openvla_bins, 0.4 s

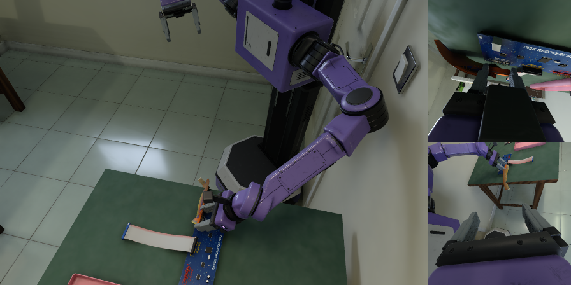R -103 -364 970, 23 97 -6, -97 24 6, 94. L -30 215 834, -63 36 69, -25 74 -62, 47. Camera 805, 0 -67 -74

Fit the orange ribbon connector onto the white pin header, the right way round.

128 128 128 128 128 128 255 129 131 132 130 131 127 102
